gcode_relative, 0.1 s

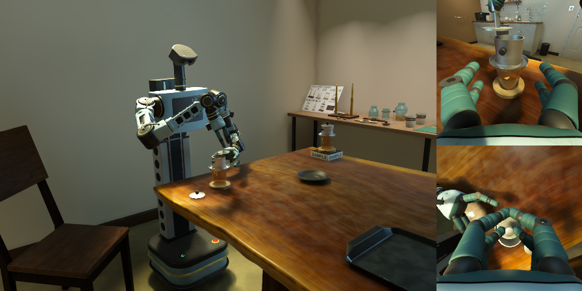R 487 -35 216, 21 33 -92, 85 -53 0, 0, tips 19 -4 130, 19 6 130, -19 13 131, -19 -14 131. L 424 -3 104, 51 -85 -10, -86 -52 0, 96, tips 19 56 131, 19 -56 131, -19 -56 132, -19 56 131. Base. Camera 1710 -1025 609, -77 59 -25, 62 79 -5

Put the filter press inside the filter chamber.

T2 G91 G1 X2.7 Y-3.9 Z-0.3 A0.0 B0.0 C0.0 S94.8
T2 M100 (thumb) 0.0 -1.5 0.0
T2 M100 (index) 0.0 2.2 0.0
T2 M100 (middle) 0.0 1.6 0.0
T2 M100 (ring) 0.0 -2.1 0.0
